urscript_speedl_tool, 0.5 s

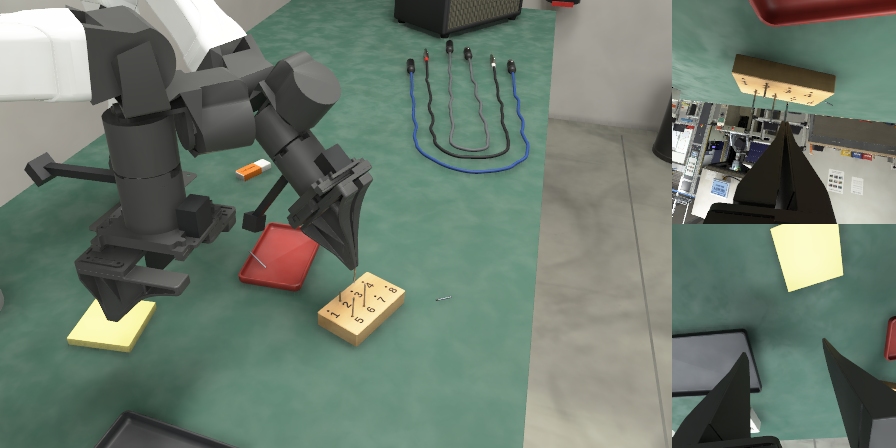R -204 408 476, 1 100 -4, 26 3 96, 75. L 18 457 584, 61 63 -49, 62 0 78, 1. Camera 523, 0 57 82, 100 -1 0

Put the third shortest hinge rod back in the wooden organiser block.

speedl(in_tool([0.000, 0.000, 0.000, 0.00, 0.00, 0.00]), a=5) # right
rq_move(0) # right
speedl(in_tool([0.019, -0.003, 0.012, 0.01, 0.00, -0.01]), a=5) # left
rq_move(255) # left
